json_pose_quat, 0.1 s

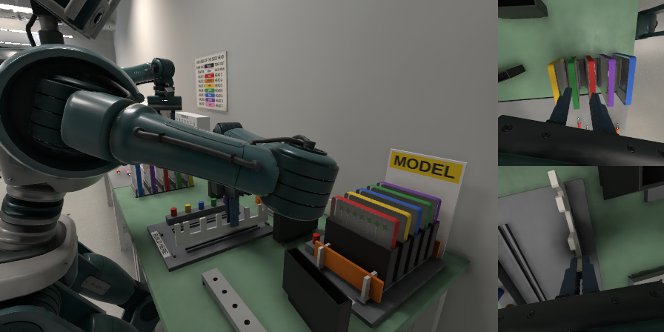R 330 -166 53, -3 -13 -99, 1 -99 13, 6. L 304 260 221, -1 0 -100, -95 31 1, 30. Base. Camera 54 -651 358, 53 80 -28, 84 -55 1
{"right": {"position": [0.330, -0.166, 0.053], "rotation": [0.066, 0.998, 0.003, -0.016], "gripper": 0.006}, "left": {"position": [0.304, 0.260, 0.221], "rotation": [0.003, 0.587, -0.810, -0.004], "gripper": 0.030}, "base": [0.000, 0.000, 0.000]}

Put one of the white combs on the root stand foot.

{"right": {"position": [0.327, -0.166, 0.050], "rotation": [0.062, 0.998, 0.003, -0.021], "gripper": 0.000}}
